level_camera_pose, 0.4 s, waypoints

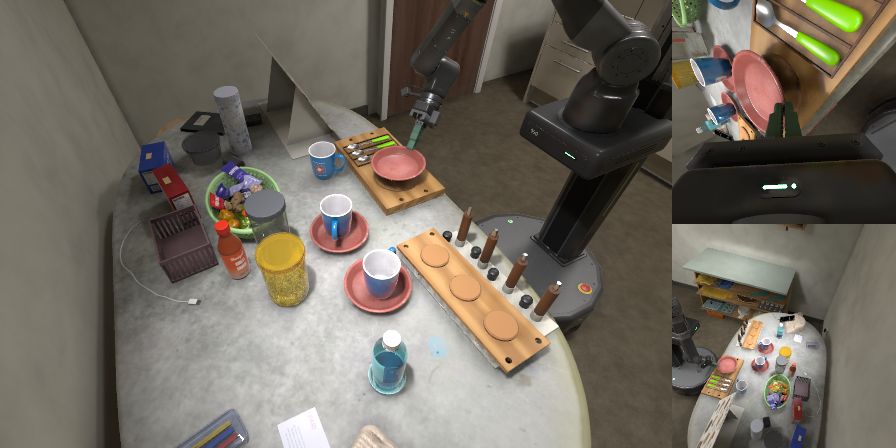R 194 658 929, -40 74 -54, 44 67 60, 3. Base. Camera 748, -4 73 68, 100 5 0
R549665482460574446544567560003 B500500500

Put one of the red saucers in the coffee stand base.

R549668482460573445543568559000
